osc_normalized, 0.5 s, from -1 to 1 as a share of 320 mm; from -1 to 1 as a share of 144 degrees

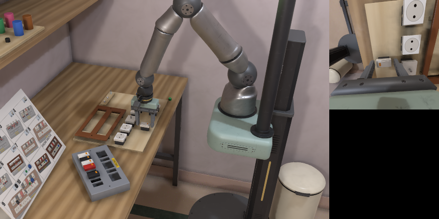R 421 86 45, 0 0 -100, 100 0 0, 55. Base. Camera 23 1431 996, 19 -83 -53, -97 -24 2

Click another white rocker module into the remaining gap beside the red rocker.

[-0.001, 0.000, 0.001, 0.001, -0.002, 0.000, 0.44, 0.000, 0.000, 0.000]
